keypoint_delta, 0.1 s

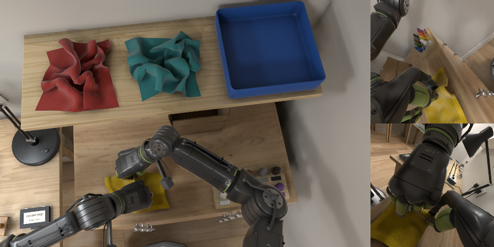R -147 985 163, -4 100 -9, -97 -6 -25, 4, tips 13 34 125, 18 52 125, 7 53 124, -10 43 56, -22 42 51. L -125 983 97, -11 97 21, -97 -5 -25, 2, tips 15 -37 125, 25 -54 125, 8 -54 127, -10 -43 56, -22 -42 51. Base. Camera 1044, 1 95 32, 100 -1 0

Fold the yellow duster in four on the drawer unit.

R502479496486500499495499502t505533485i502484493m498488494r500500500l501499501 L500480495498499501489500499t504468486i496513494m496517491r500500499l500500500 B500500500
